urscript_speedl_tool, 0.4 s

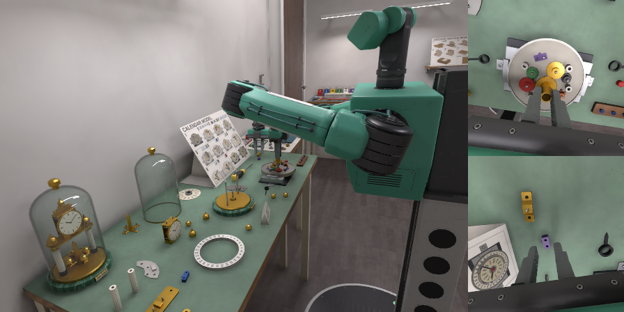R 100 487 1397, -4 99 -11, 94 0 -33, 25. L 169 427 1162, 0 100 0, 41 0 91, 15. Base. Camera 1383, -2 34 94, 100 7 0

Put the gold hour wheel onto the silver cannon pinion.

speedl(in_tool([0.000, 0.000, 0.000, 0.00, 0.00, 0.00]), a=5) # right
rq_move(198) # right
speedl(in_tool([0.002, 0.001, 0.002, 0.00, 0.00, 0.00]), a=5) # left
rq_move(255) # left
set_base([0.000, 0.000, 0.000])
